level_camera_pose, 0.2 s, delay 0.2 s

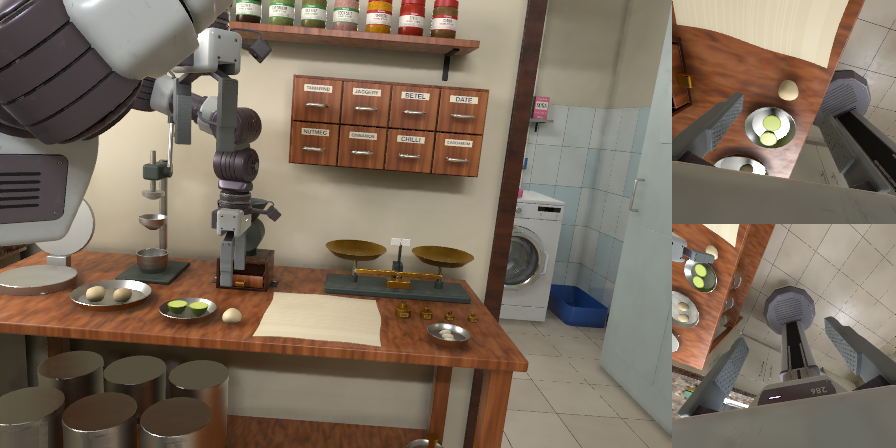R -182 38 692, 0 100 0, 70 0 -71, 104. L -193 327 996, 0 100 0, -4 0 -100, 104. Camera 438, 2 20 98, 100 -8 0
R454509423500600500570500429104 L452582499500600500496500400104

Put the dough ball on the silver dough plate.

R456511424500600501569501428104 L452584498500600500497500400095
